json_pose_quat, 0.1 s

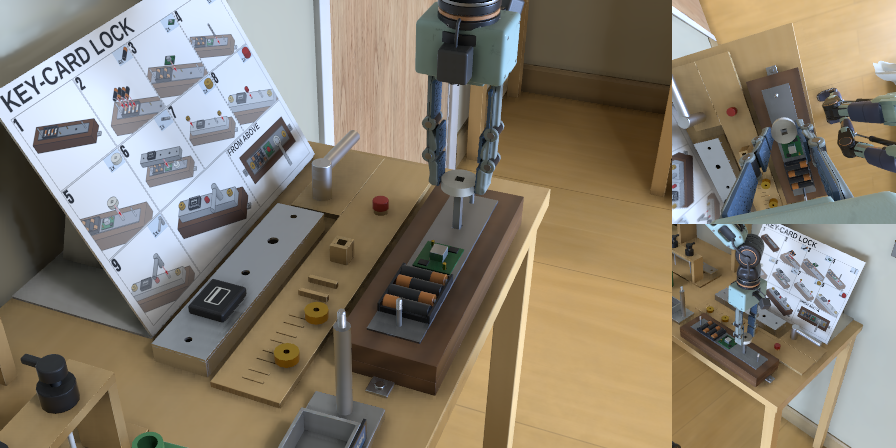R 353 -319 122, 0 0 -100, -98 20 0, 41. Base. Camera 282 591 668, 19 -80 -56, -98 -21 -3
{"arm": {"position": [0.353, -0.319, 0.122], "rotation": [0.001, 0.631, -0.776, 0.000], "gripper": 0.041}, "base": [0.000, 0.000, 0.000]}

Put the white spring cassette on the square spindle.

{"arm": {"position": [0.354, -0.319, 0.117], "gripper": 0.035}}
